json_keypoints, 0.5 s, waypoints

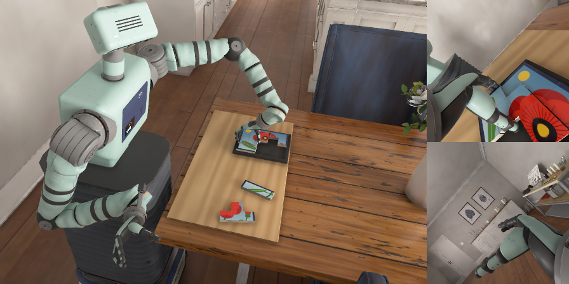R 299 -409 983, 83 -54 13, -54 -84 2, 81, tips 13 -10 103, 18 89 104, 3 90 105. L 450 321 801, 0 5 -100, 100 1 0, 75, tips 12 6 104, 18 -81 105, 4 -82 105. Base. Camera 572 -854 1733, -18 76 -63, 97 25 3
{"right": {"points": [198.6, -344.5, 967.1, 325.9, -366.4, 982.2, 271.4, -451.0, 983.8], "thumb": [12.6, -10.3, 103.3], "index": [17.8, 89.0, 104.3], "middle": [3.4, 89.6, 105.3]}, "left": {"points": [450.1, 314.8, 920.7, 497.2, 321.7, 800.7, 402.3, 321.1, 801.0], "thumb": [12.3, 6.2, 104.1], "index": [17.6, -81.0, 104.9], "middle": [3.6, -81.6, 105.4]}, "base": [0.0, 0.0, 0.000]}

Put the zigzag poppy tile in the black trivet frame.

{"right": {"points": [198.5, -344.7, 967.1, 325.8, -366.7, 982.1, 271.4, -451.2, 983.7]}, "left": {"points": [449.8, 314.2, 921.1, 499.8, 321.2, 801.2, 399.2, 320.7, 801.4], "thumb": [12.4, 10.6, 103.0], "index": [17.6, -88.9, 103.9], "middle": [3.6, -89.2, 105.4]}}
